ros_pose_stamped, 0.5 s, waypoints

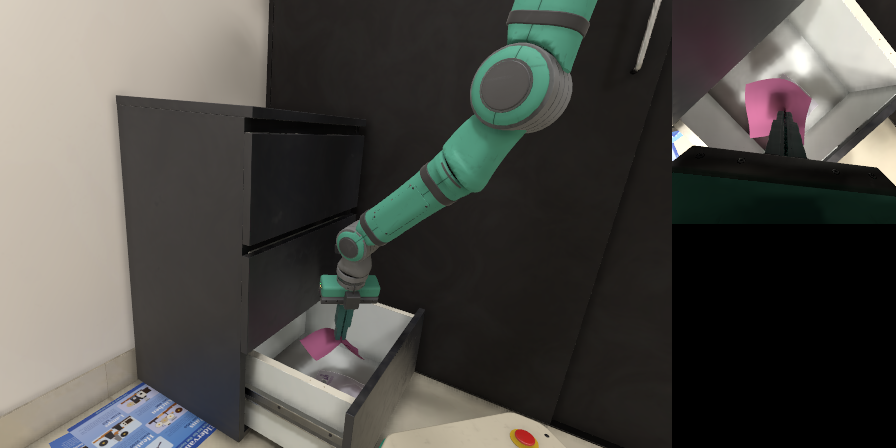R 395 147 250, 25 -2 -97, -10 -99 0, 2. Camera -329 414 746, 92 -29 -27, -28 -96 9
pose: {position: {x: 0.3946, y: 0.1470, z: 0.2501}, orientation: {x: 0.990, y: -0.050, z: 0.129, w: 0.006}}
gripper: {position: 0.0023}

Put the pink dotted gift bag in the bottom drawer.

pose: {position: {x: 0.3917, y: 0.1485, z: 0.2163}, orientation: {x: 0.992, y: -0.044, z: 0.120, w: 0.004}}
gripper: {position: 0.0001}
